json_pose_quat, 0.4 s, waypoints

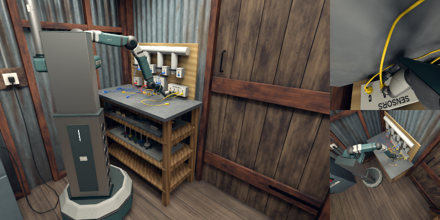R 330 -657 901, -2 -100 0, 65 -1 -76, 0, tips 4 35 123, 17 52 124, 6 45 63. Base. Camera -1179 -460 1325, 93 -7 -35, -7 -100 1
{"arm": {"position": [0.330, -0.657, 0.901], "rotation": [0.238, 0.249, 0.663, -0.664], "gripper": 0.000, "thumb": [0.004, 0.035, 0.123], "index": [0.017, 0.052, 0.124], "middle": [0.006, 0.045, 0.063]}, "base": [0.000, 0.000, 0.000]}

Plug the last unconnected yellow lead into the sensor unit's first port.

{"arm": {"position": [0.335, -0.663, 0.901], "rotation": [0.236, 0.250, 0.666, -0.662], "thumb": [0.017, 0.055, 0.117], "index": [0.020, 0.035, 0.117]}}
